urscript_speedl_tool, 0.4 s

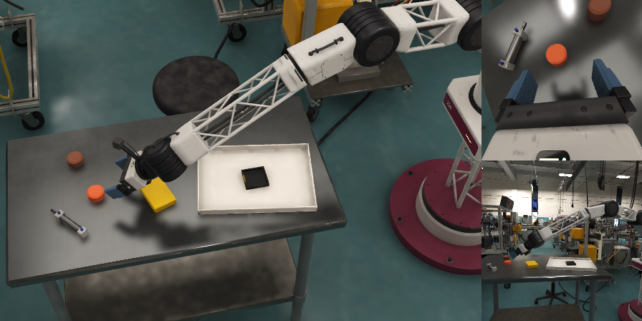R -338 1526 1190, -79 60 12, 16 0 99, 94. Camera 1606, 1 77 64, 100 -1 0

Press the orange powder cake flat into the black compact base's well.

speedl(in_tool([0.029, -0.020, 0.121, 0.00, 0.00, 0.00]), a=5)
rq_move(54)
